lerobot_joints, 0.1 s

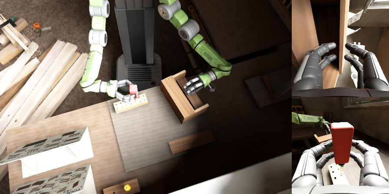R joints 7 0 47 48 116 -109 39, 572 -10 1034, 15 98 -16, 99 -15 2, 35, tips 19 -23 145, 18 28 147, -18 28 146, -18 -23 145. L joints 43 9 50 21 120 -130 122, 541 309 963, 43 -87 -24, 11 -21 97, 23, tips 18 19 147, 18 -19 146, -18 -19 147, -18 19 146. Torso joints 750. Base. Camera 1091 74 2208, -38 -1 -92, 2 100 -2
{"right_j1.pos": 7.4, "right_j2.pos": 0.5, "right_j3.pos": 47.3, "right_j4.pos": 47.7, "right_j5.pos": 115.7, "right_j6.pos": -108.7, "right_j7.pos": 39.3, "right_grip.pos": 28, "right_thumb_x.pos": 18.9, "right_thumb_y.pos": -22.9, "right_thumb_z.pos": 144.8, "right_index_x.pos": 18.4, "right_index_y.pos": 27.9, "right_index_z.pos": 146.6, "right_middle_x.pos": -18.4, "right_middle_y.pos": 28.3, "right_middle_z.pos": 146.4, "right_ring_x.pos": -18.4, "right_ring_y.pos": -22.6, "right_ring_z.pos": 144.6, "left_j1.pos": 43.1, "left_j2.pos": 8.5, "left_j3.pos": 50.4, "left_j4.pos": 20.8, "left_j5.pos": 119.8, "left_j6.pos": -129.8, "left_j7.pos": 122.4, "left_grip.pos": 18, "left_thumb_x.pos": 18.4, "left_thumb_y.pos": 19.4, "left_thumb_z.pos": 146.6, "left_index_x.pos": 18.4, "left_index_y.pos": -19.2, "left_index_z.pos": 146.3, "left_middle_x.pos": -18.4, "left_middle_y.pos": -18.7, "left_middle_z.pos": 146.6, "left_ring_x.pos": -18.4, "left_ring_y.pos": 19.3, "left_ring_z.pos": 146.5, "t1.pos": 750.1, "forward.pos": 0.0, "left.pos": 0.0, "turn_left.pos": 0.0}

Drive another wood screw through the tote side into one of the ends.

{"right_j1.pos": 7.3, "right_j2.pos": 0.5, "right_j3.pos": 47.0, "right_j4.pos": 47.4, "right_j5.pos": 115.3, "right_j6.pos": -108.7, "right_j7.pos": 39.2, "right_grip.pos": 16, "right_thumb_x.pos": 18.7, "right_thumb_y.pos": 14.1, "right_thumb_z.pos": 124.8, "right_index_x.pos": 18.4, "right_index_y.pos": -27.0, "right_index_z.pos": 111.6, "right_middle_x.pos": -18.4, "right_middle_y.pos": -25.5, "right_middle_z.pos": 112.4, "right_ring_x.pos": -18.4, "right_ring_y.pos": 26.3, "right_ring_z.pos": 112.6, "left_j1.pos": 43.0, "left_j2.pos": 8.6, "left_j3.pos": 50.3, "left_j4.pos": 20.8, "left_j5.pos": 119.7, "left_j6.pos": -129.7, "left_j7.pos": 122.5, "left_grip.pos": 18, "left_thumb_x.pos": 18.4, "left_thumb_y.pos": 19.3, "left_thumb_z.pos": 146.4, "left_index_x.pos": 18.4, "left_index_y.pos": -19.9, "left_index_z.pos": 146.2, "left_middle_x.pos": -18.4, "left_middle_y.pos": -19.4, "left_middle_z.pos": 146.6, "left_ring_x.pos": -18.4, "left_ring_y.pos": 19.8, "left_ring_z.pos": 146.4, "t1.pos": 749.7, "forward.pos": 0.0, "left.pos": -0.1, "turn_left.pos": 0.0}
